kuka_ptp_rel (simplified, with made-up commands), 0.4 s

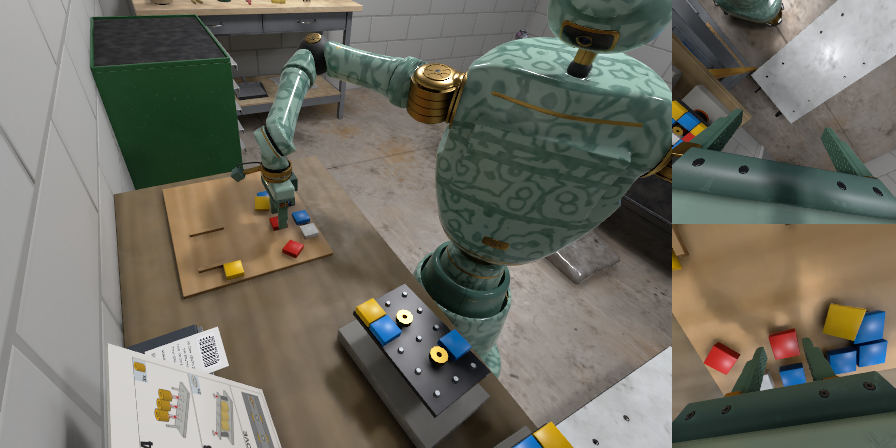R joints 87 105 -96 119 108 -84 -100, 307 -508 40, 0 0 -100, -66 -75 0, 50. L joints 104 58 -71 94 -145 146 159, 506 355 257, 0 0 -100, 0 100 0, 110. Torso joints 259. Base. Camera 882 -148 625, -70 -25 -67, -40 91 7

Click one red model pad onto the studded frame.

R: PTP_REL {A1 -0.81, A2 -0.82, A3 -1.41, A4 -0.75, A5 -1.85, A6 2.59, A7 -0.64}
